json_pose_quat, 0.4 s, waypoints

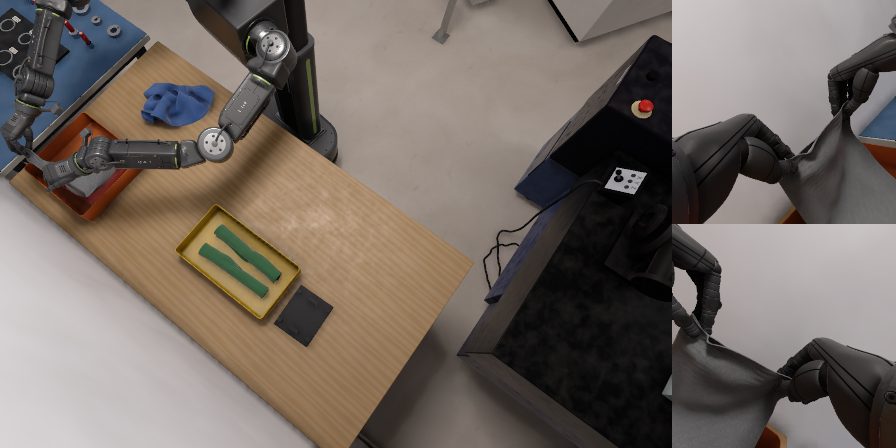R 767 -123 999, 44 22 -87, 86 15 48, 0, tips 12 37 104, 19 43 106, 3 41 106, -11 38 102, -23 40 92. L 748 -1 999, 37 -43 -82, -85 19 -48, 0, tips 14 -31 105, 17 -43 106, 4 -40 106, -10 -38 102, -23 -70 92. Base. Camera 509 888 2095, -20 -20 -96, -71 70 0
{"right": {"position": [0.767, -0.123, 0.999], "rotation": [0.105, 0.608, 0.751, 0.234], "gripper": 0.000, "thumb": [0.012, 0.037, 0.104], "index": [0.019, 0.043, 0.106], "middle": [0.003, 0.041, 0.106], "ring": [-0.011, 0.038, 0.102], "little": [-0.023, 0.040, 0.092]}, "left": {"position": [0.748, -0.001, 0.999], "rotation": [0.021, -0.561, 0.772, -0.297], "gripper": 0.000, "thumb": [0.014, -0.031, 0.105], "index": [0.017, -0.043, 0.106], "middle": [0.004, -0.040, 0.106], "ring": [-0.010, -0.038, 0.102], "little": [-0.023, -0.070, 0.092]}, "base": [0.000, 0.000, 0.000]}

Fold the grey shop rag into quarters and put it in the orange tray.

{"right": {"position": [0.720, -0.131, 0.981], "rotation": [0.068, 0.619, 0.759, 0.189], "thumb": [0.019, 0.074, 0.080], "index": [0.015, 0.020, 0.093], "middle": [0.005, 0.029, 0.098]}, "left": {"position": [0.702, -0.009, 0.982], "rotation": [-0.021, -0.576, 0.778, -0.250], "thumb": [0.018, -0.068, 0.081], "index": [0.015, -0.020, 0.093], "middle": [0.005, -0.028, 0.099], "ring": [-0.010, -0.039, 0.102]}}
